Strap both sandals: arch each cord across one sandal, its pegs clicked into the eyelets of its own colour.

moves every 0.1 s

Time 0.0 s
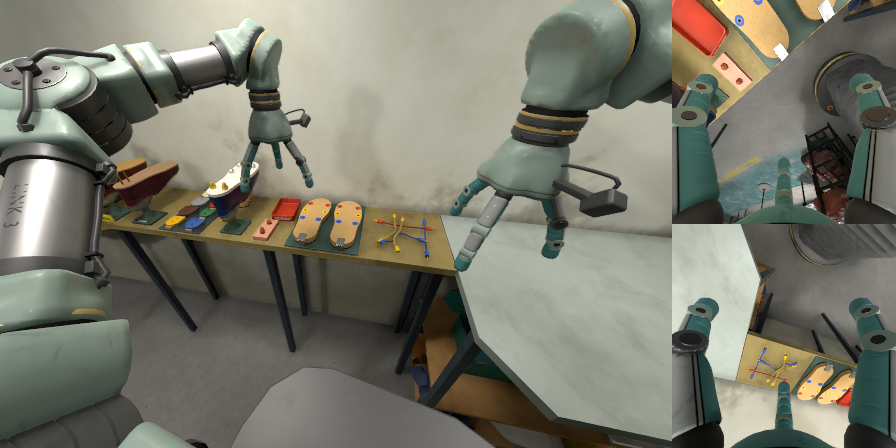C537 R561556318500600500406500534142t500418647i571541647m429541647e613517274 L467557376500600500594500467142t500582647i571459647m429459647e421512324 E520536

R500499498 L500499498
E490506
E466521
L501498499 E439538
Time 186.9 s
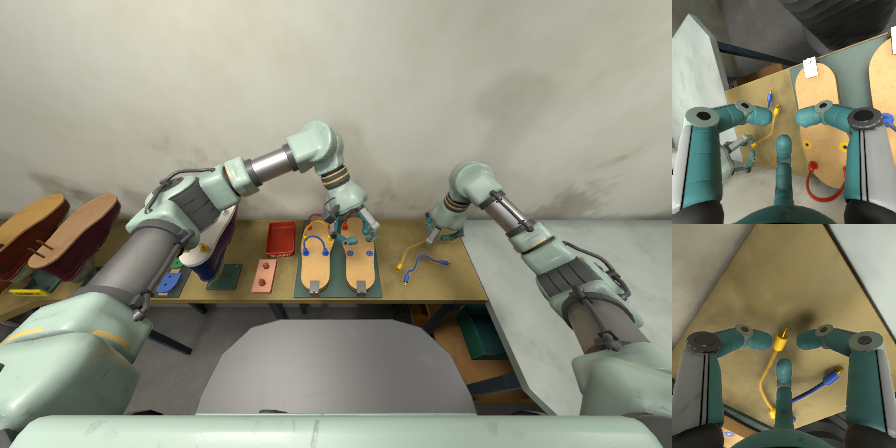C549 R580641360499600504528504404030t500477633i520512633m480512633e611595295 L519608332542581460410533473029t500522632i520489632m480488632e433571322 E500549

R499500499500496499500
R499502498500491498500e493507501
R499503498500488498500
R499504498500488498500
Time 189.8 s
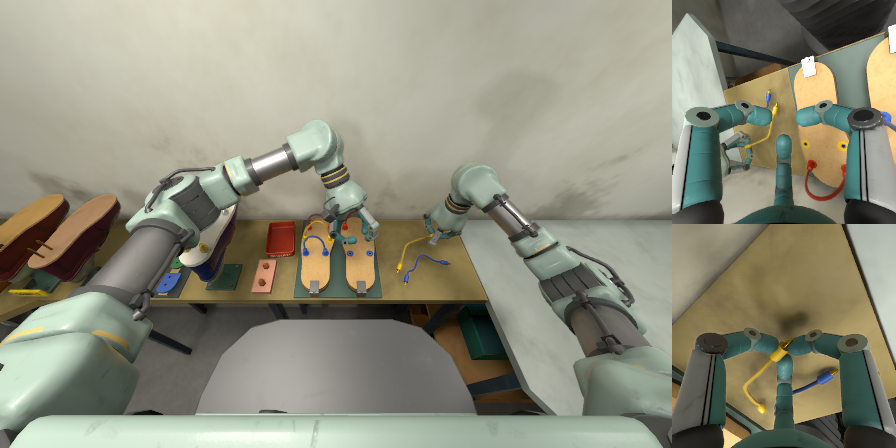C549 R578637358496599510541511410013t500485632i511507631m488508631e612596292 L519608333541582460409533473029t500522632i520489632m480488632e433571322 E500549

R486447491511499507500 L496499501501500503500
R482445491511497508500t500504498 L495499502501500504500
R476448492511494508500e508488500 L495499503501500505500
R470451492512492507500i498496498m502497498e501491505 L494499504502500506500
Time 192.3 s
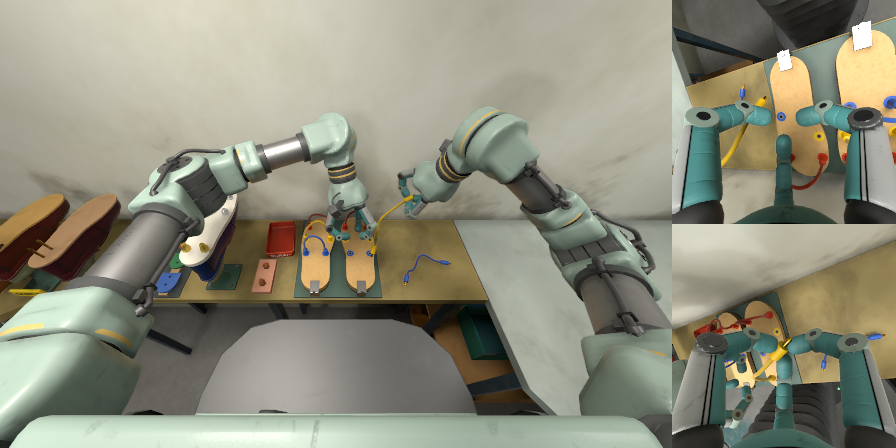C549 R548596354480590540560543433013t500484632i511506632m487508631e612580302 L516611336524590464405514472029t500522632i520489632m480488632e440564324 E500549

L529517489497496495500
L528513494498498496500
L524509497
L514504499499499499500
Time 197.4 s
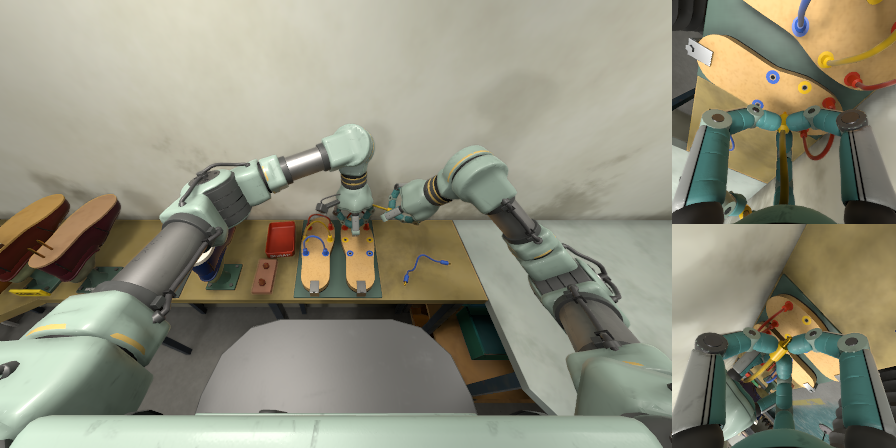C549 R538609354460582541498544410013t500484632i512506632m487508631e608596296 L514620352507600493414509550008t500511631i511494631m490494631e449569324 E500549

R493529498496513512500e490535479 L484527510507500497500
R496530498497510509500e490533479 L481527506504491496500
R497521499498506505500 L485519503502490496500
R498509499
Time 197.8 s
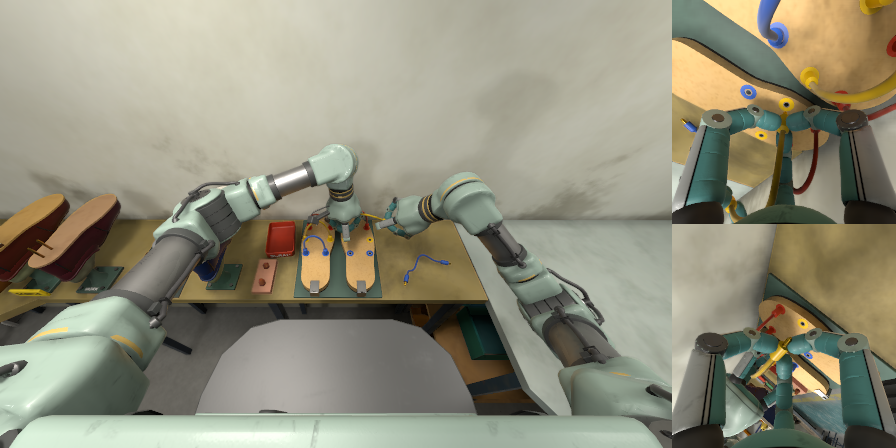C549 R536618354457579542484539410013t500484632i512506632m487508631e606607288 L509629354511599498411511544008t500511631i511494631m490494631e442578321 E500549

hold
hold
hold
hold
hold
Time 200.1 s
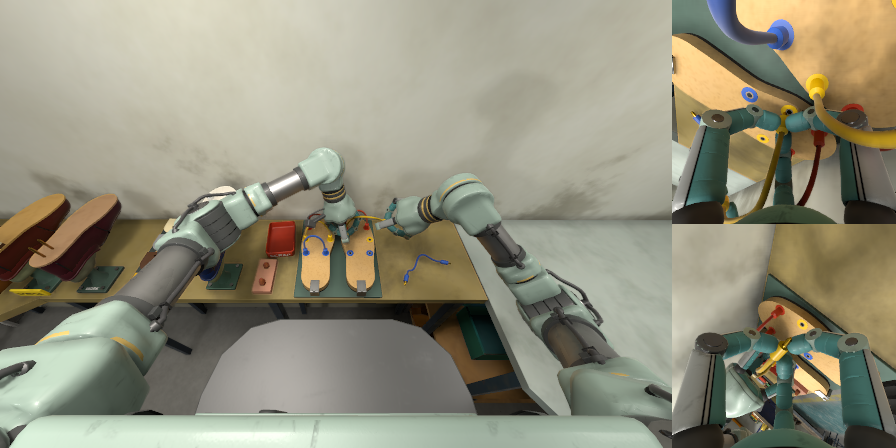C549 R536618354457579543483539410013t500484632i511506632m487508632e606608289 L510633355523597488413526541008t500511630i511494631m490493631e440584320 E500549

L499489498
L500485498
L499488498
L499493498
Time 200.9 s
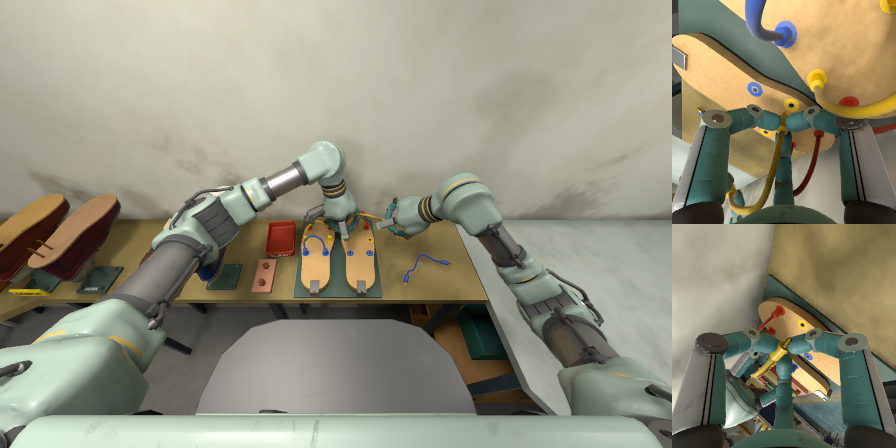C549 R537618354457579543483539410013t500484632i511506632m487508632e606608288 L510629354522597487413526541008t500511631i511494632m490494631e440581320 E500549

L499500499503500504500
L499501500506500508500
L499502500508500511500
L498503500508500512500
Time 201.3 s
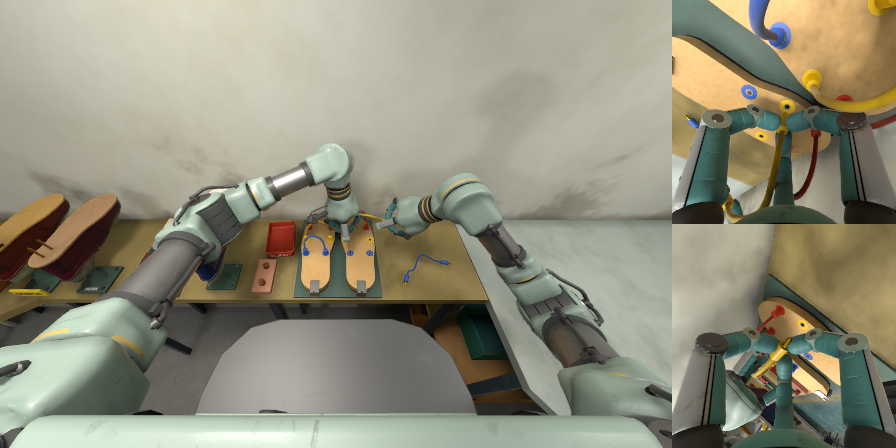C549 R536618354457579543483539410013t500484632i511506632m487508632e606608288 L509630354512599494411514543008t500511631i511494632m490494631e442580321 E500549

L498504499506500508500
L499504499503500504500
L499505499
L499507499
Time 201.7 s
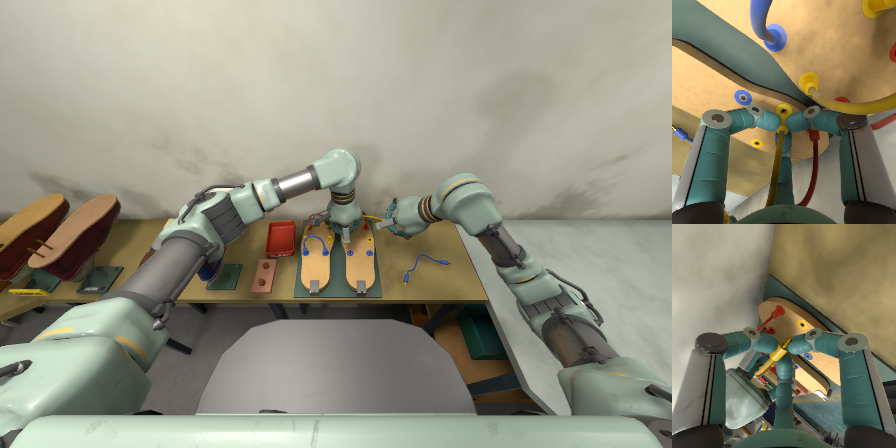C549 R536618354457579543483539410013t500484632i511506632m487508632e606608288 L509632355507600498410507543008t500511631i511494632m490494631e444579321 E500549

L499508499
L499507499
L498506499
hold
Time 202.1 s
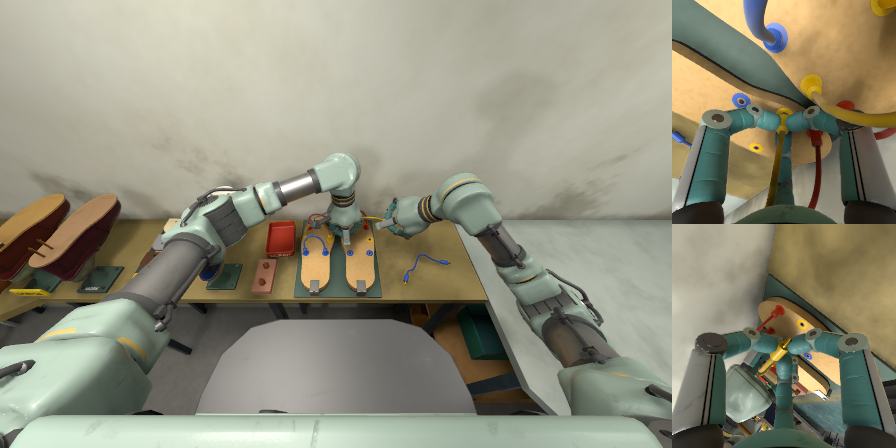C549 R536618354457579543483539410013t500484632i512506632m487508632e606608289 L509634355507600498410507543008t500511631i511494631m490494631e444581321 E500549

hold
hold
L498506500
L498509500
L498512500
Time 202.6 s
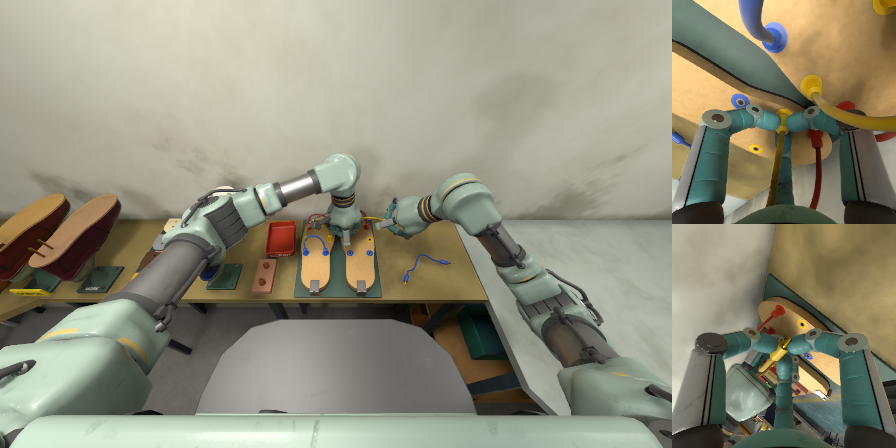C549 R536618354457579543483540410013t500484632i512506632m487508632e606608289 L509635355507600498410507543008t500511631i511494631m490493631e444581321 E500549

L498513500
L498511500
Lm519512483
L498505499
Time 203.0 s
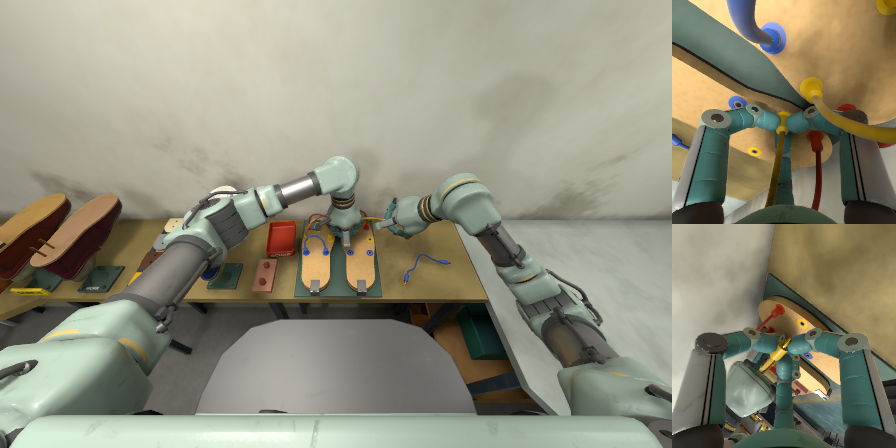C549 R537618355457579543483540410013t500484632i512506632m487508632e606608289 L509636356507600498410507543008t500511630i511494631m490493631e445582321 E500549

R500499500 L498501499
L498500499
hold
hold
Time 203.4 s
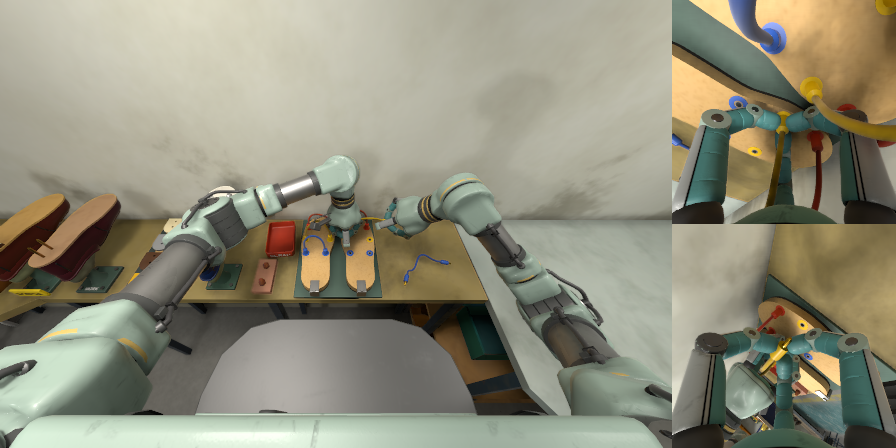C549 R536618354457579543483539410013t500484632i512506632m487508632e606608288 L509636355507600498410507543008t500511631i511494631m490493631e444582321 E500549

L498498499
L498497499
hold
L498499500
hold
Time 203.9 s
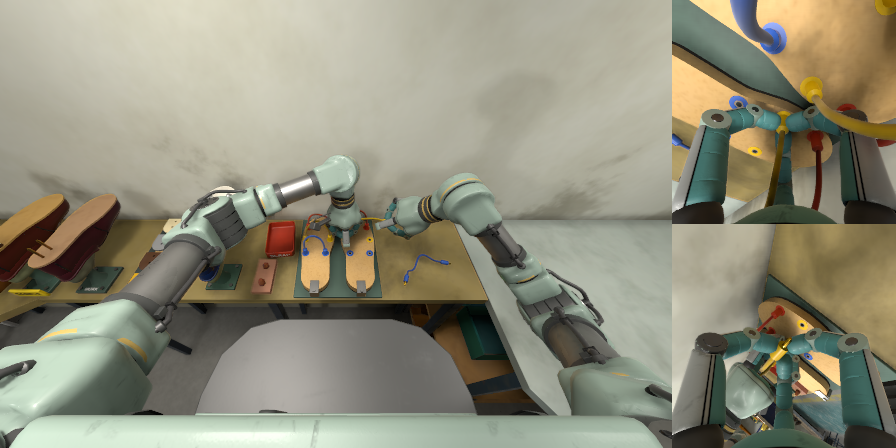C549 R536618354457579543483539410013t500484632i512506632m487508632e606608288 L509636355507600498410507543008t500511631i511494631m490494631e444582321 E500549

hold
hold
Ri499498499m500496498
hold
Lt500490492i484509487m515509487
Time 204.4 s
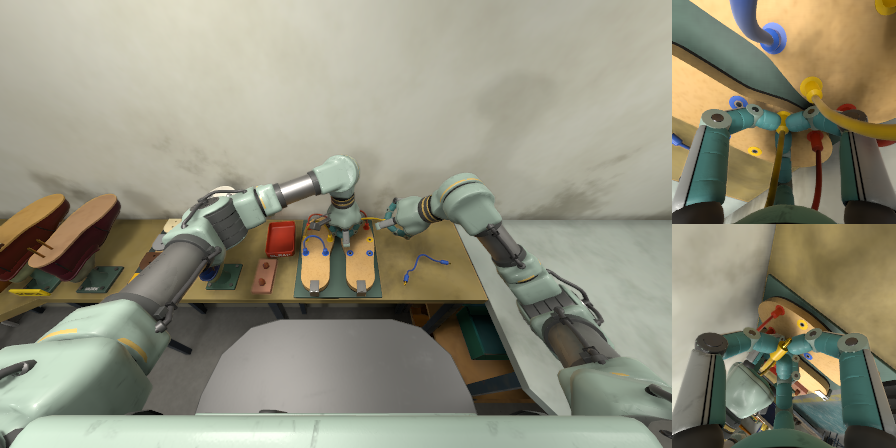C549 R536618354457579543483539410013t500484632i511506631m487508631e606608288 L509636355507600498410507543008t500511631i511494631m490494631e444582321 E500549

Lt500496497i494503496m506503496
Lt500501500i501500500m499500500
Lt500502500i502499500m498499500
Lt500504500i503498500m497498500
L499499499t500505500i503498500m497498500
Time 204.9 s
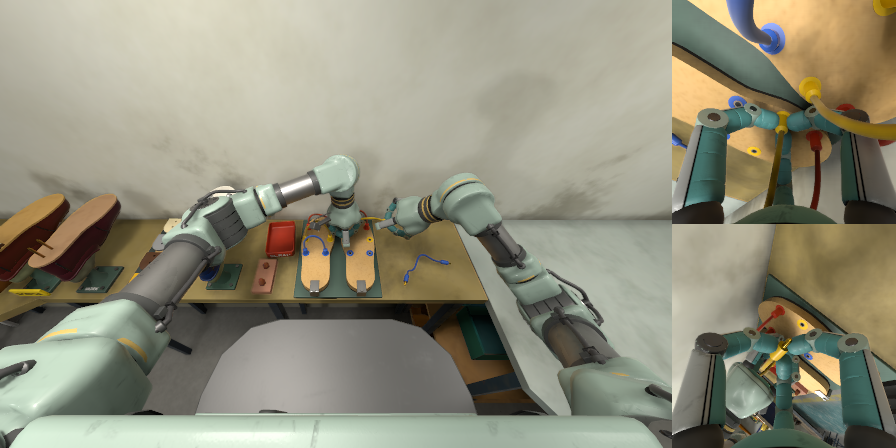C549 R536618354457579543483539410013t500484632i511506631m487508631e606608288 L509636355507600498410507543012t500513631i514493632m488492631e444582321 E500549

Lt500509501i507495501m492496501
hold
Li504497501
Lt500503501
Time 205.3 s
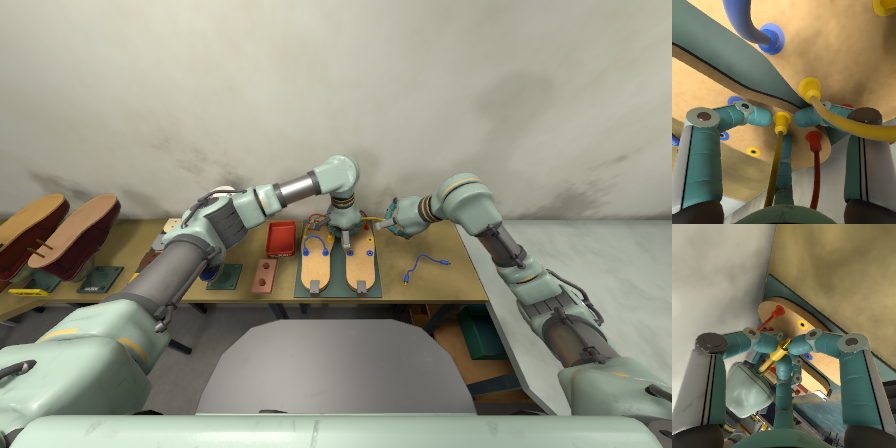C549 R537618354457579543483539410013t500484632i511506631m487508631e606608288 L509636355507600498410507543028t500521632i520489633m481489632e444582320 E500549

hold
L499498499500502500500
L499498499500504500500
L499493498500505500500
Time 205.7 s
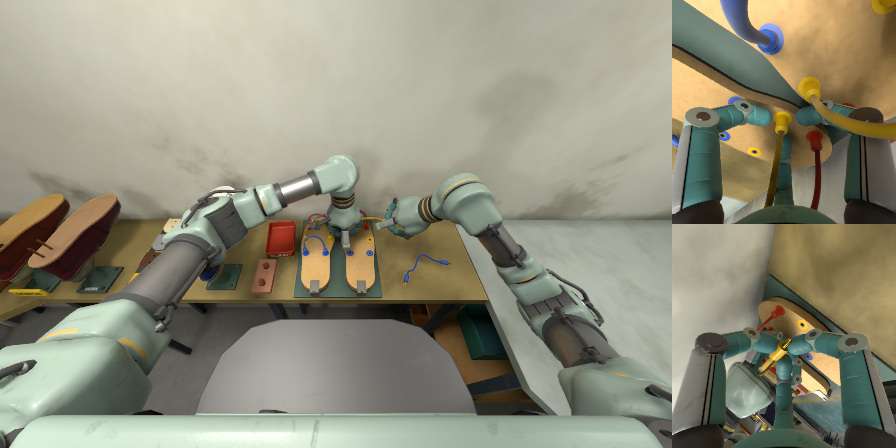C549 R537618354457579543483539410013t500484632i511506631m487508631e606608288 L509636355507600498411507545030t500523633i520489633m480488632e444582320 E500549

R497499499500500502500 L498486497500505500500
R489504499499499507500 L498477499
R480510498498498513500 L499471500500502500500
R474514498498498517500 L499465503
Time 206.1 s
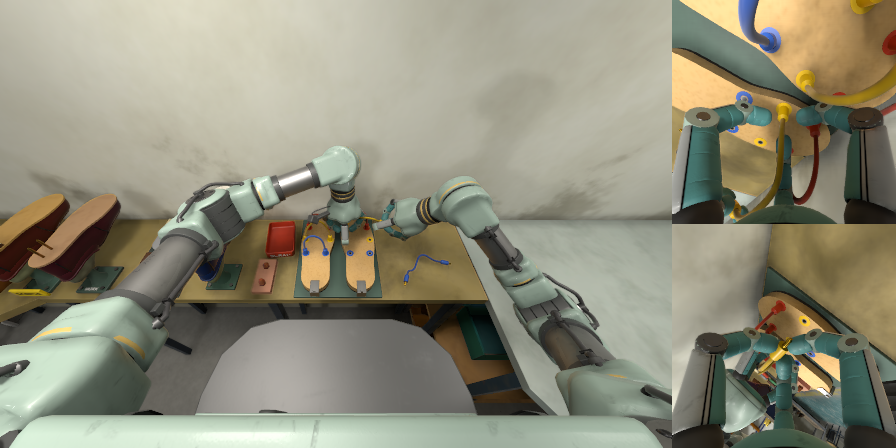C549 R533620354450577541482537409013t500484632i511507631m487507631e604611286 L509629355506600497413507549030t500523633i520489633m480488632e444577322 E500549

R472515498498498518500 L498463504500500498500
R471515499498498518500e474529483 L493464506500499492500
R472515498498498517500 L488469505500499487500
R480510499499498512500 L488480504500500489500
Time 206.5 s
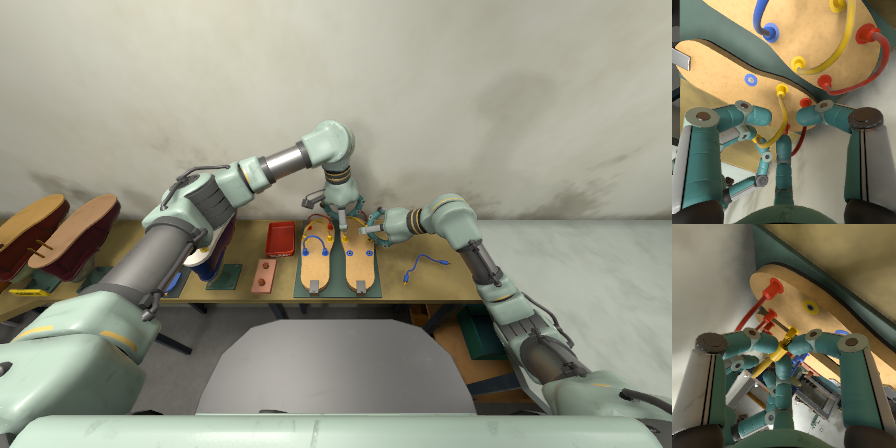C549 R522626353433564537476529407013t500484632i511507632m487507631e596621280 L507617357514599497414514549030t500523633i520489633m480488632e438571323 E500549

L492491501500500494500
L498497499
R502498498500501499500i499496498
R508498496501503495500
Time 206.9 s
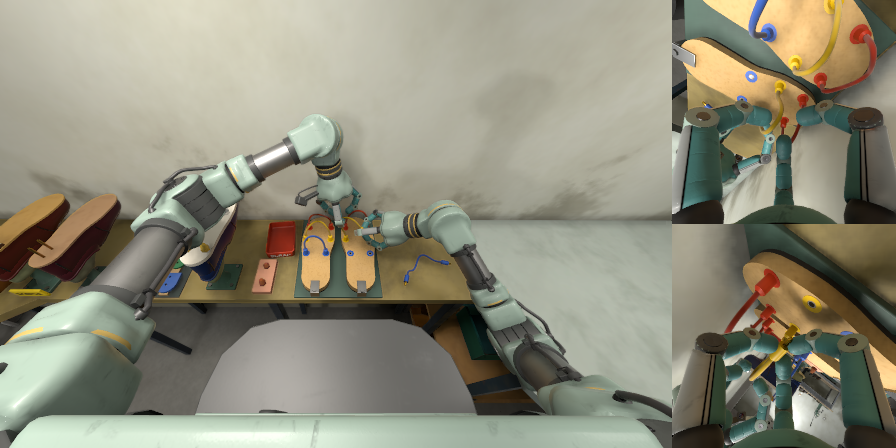C549 R521627353430561536476528407013t500485632i511507632m487507631e594623278 L506615357520598497415518549030t500523633i520489633m480488632e436571323 E500549

R515498494502506489500m501497499
R519498492502507486500
R519497492502507485500i499495498
R513498494501505490500t500506497
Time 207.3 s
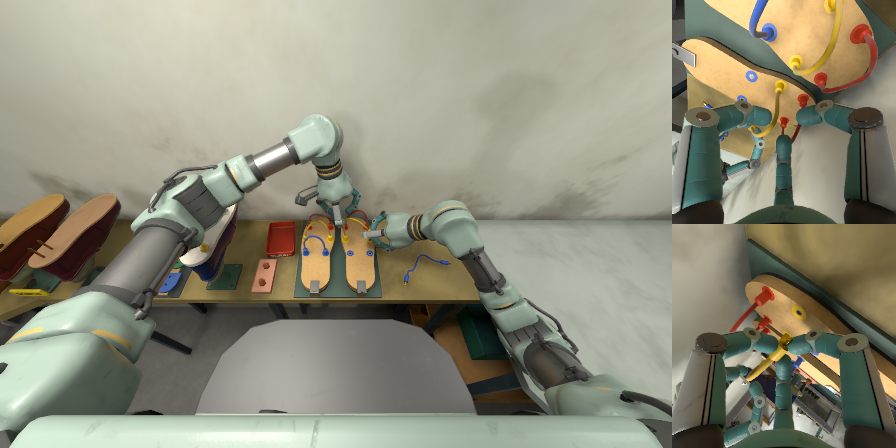C549 R527627351443570543473534410013t500484632i511507632m487507631e599620278 L506615357519598497415518549030t500523633i520489633m480488632e436571323 E500549

R506498497501502495500i498495498
R501499499m502496499
Rt500505497
hold
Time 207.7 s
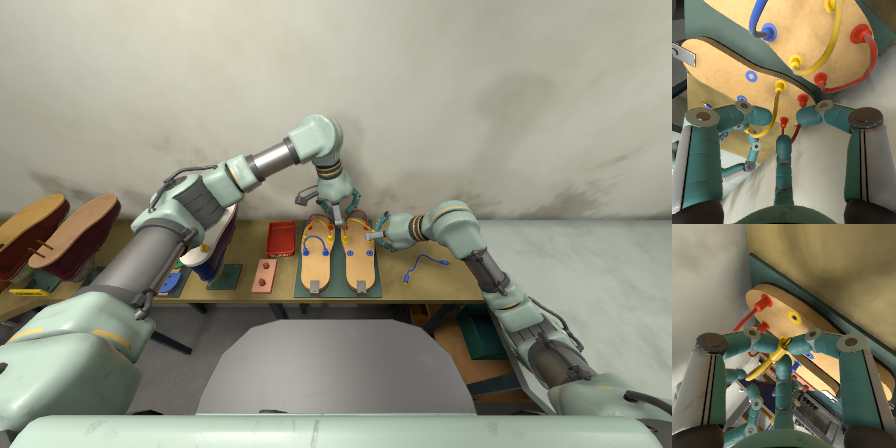C549 R529627351446572545473536411013t500485632i511506632m487507631e600620278 L506615357519598497415518549030t500523633i520489633m480488632e436571323 E500549

hold
hold
R499499498
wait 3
Rt500503498i499498499m501498499
Rt500501500i499500500m501500500
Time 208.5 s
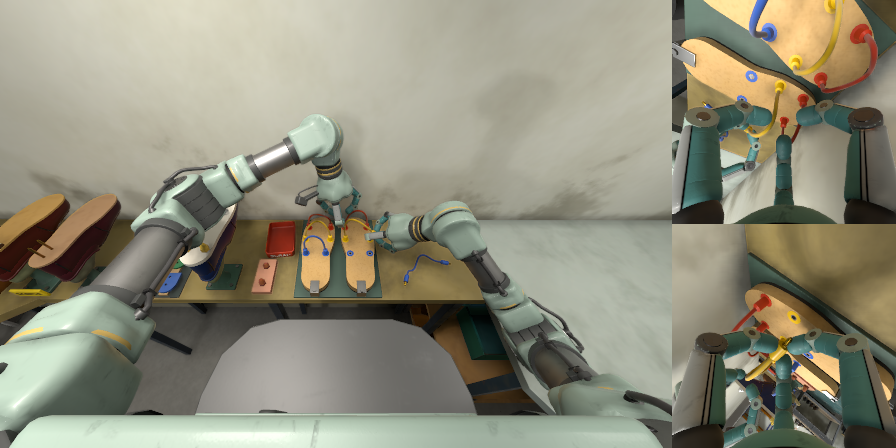C549 R529627351446572545473535411013t500484632i511507632m487507631e600620278 L506615357519598497415518549030t500523633i520489633m480488632e436571323 E500549

Rt500498500i501501500m499501500
Rt500497500i503501500m497501500
Rt500496500i504501500m496502500
Rt500492501i509504500m492504500
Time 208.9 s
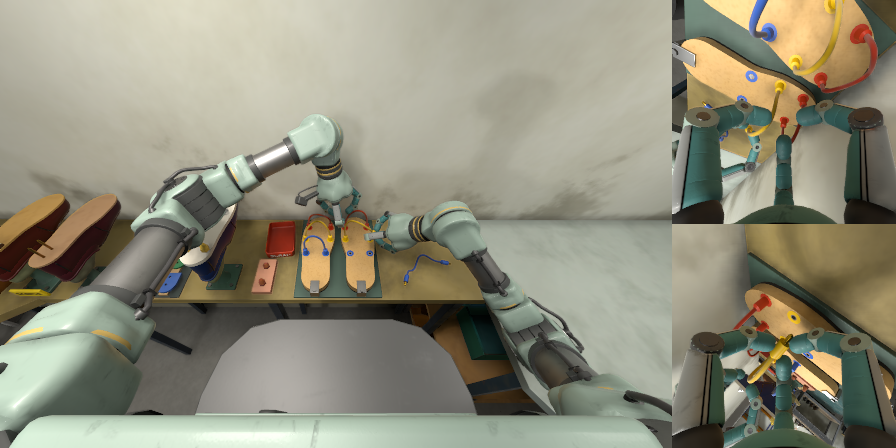C549 R529627351446572545473535410020t500481633i514508632m485509632e600620278 L506615357519598497415518549030t500523633i520489633m480488632e436571323 E500549

Rt500492500i510505500m492505501
hold
hold
hold
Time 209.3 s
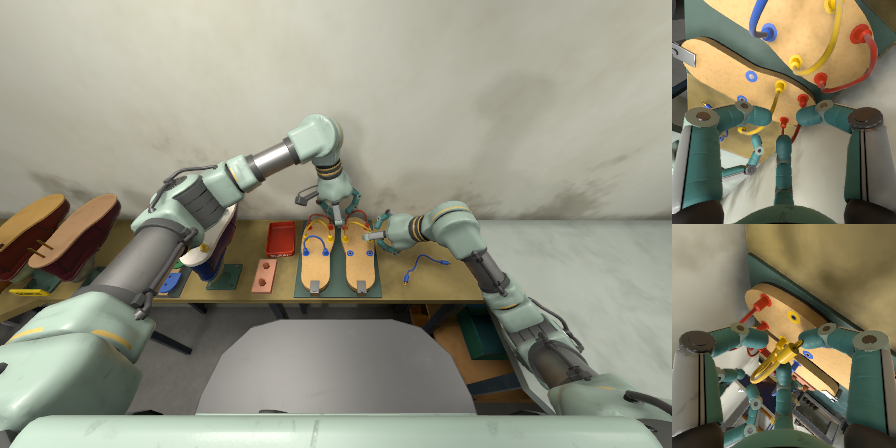C549 R529627351446572545473535410036t500473633i523512632m478513632e600620278 L506615357519598497415518549030t500523633i520489633m480488632e436571323 E500549

hold
hold
R503494496 L500496499500500499500
R510486490500499501500e511494498 L502491499499501497500e502503500
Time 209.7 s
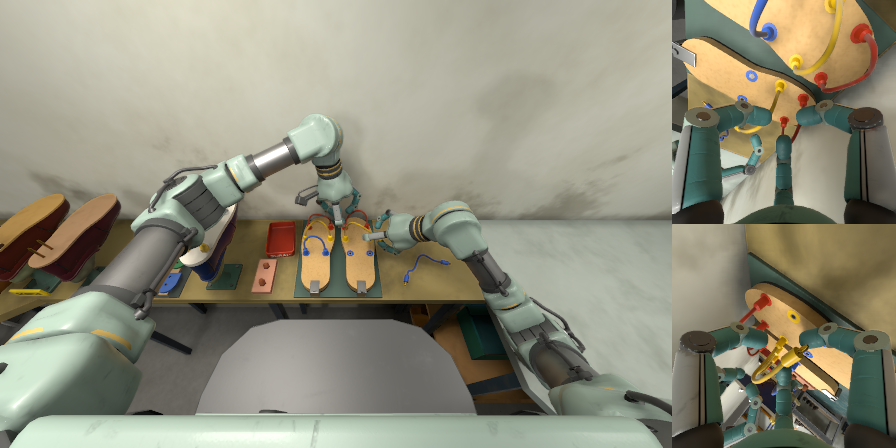C549 R530626350446572545473535410037t500473633i523513632m477513632e601619278 L506614357520598497415519549030t500523633i520489633m480488632e436571323 E500549

R519479486501498502500e520490493 L509487497497503493500
R526477483502496504500e527489485 L521485495494505488500
R528481485502495506500 L533486494492507484500
R527488488502494507500 L541489493491507482500
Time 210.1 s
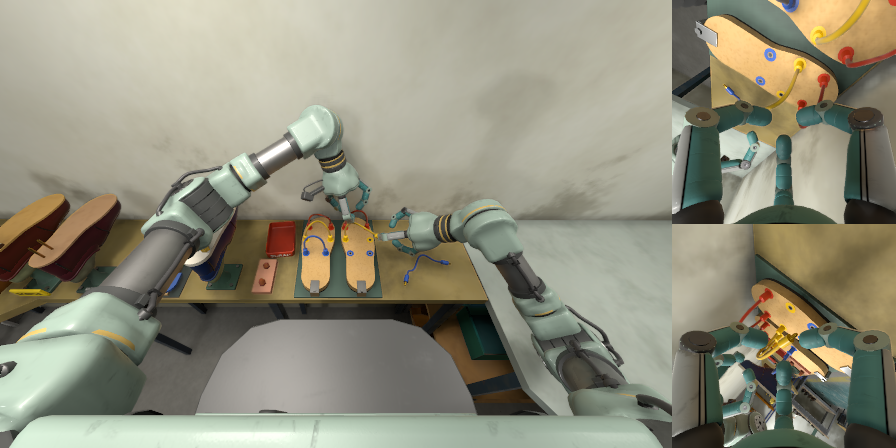C549 R539619345440568543475536410037t500473633i523513632m477513632e610616273 L515609356534593488422535552030t500523633i520489633m480488632e439573323 E500549

R525494491502493507500 L542495493491508481500
R524497493503493507500 L537502493491508481500
R518498495502495506500 L526504495492506485500
R510499497 L513503497495503491500
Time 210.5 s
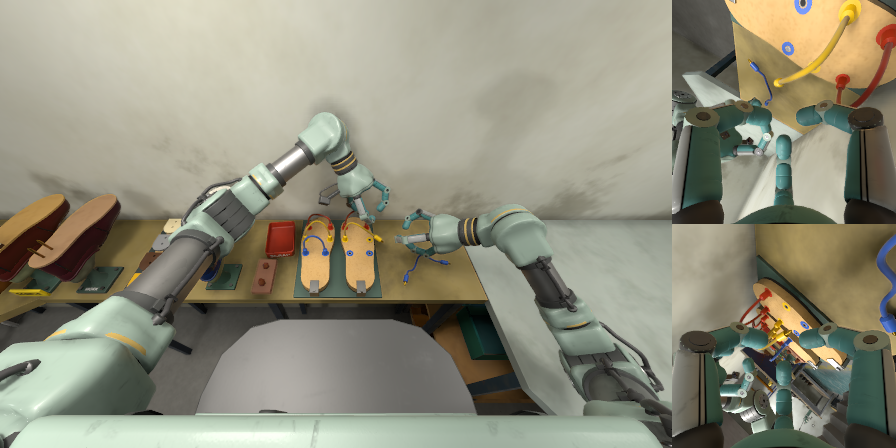C549 R546618343432561540479536409037t500473633i523513632m477513632e617614265 L528610354551582474437556553030t500523633i520489633m480488632e448579322 E500549

hold
hold
hold
L507498490502501500500t500502500i502499500m498499500
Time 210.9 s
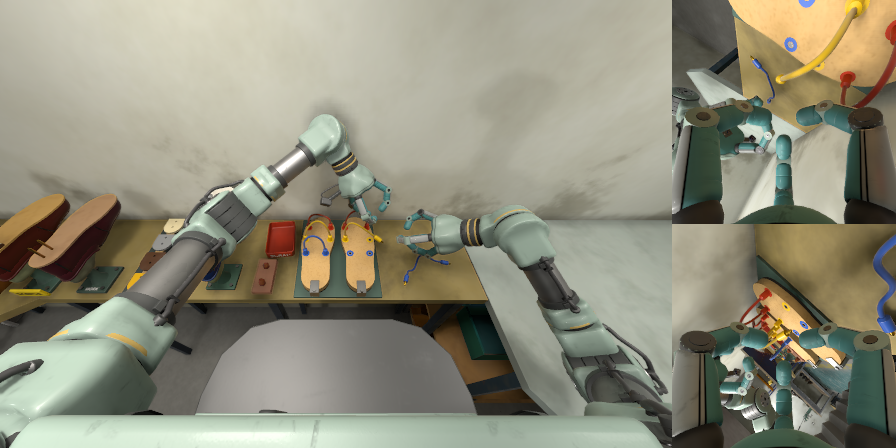C549 R547618343432561540479536409037t500473633i523513632m477513632e617614264 L529610354553581474438558553030t500523633i520489633m480488632e449580321 E500549

L513500482502504501500
L511510484502507501500
L502522493501508501500
L495527496500506500500
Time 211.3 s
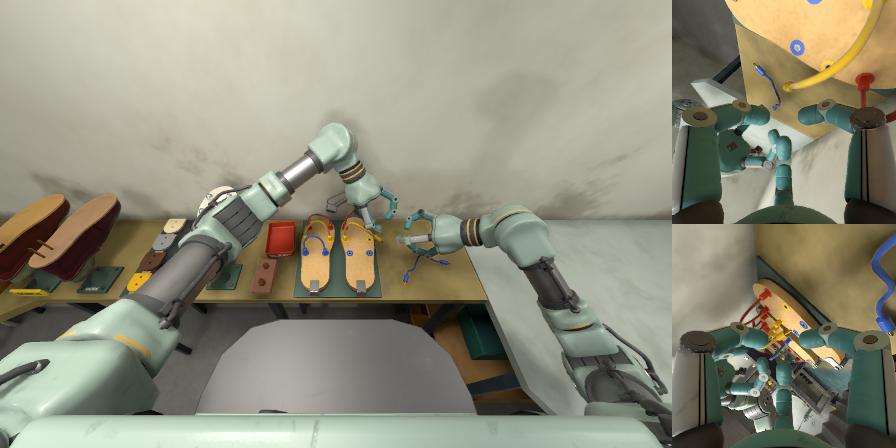C549 R547618343432561540479536409037t500473633i523513632m477513632e617614264 L532615350549582471442556559034t500525633i521488633m479487632e451582321 E500549

L493524493
L492520489
L493518488
L495512491
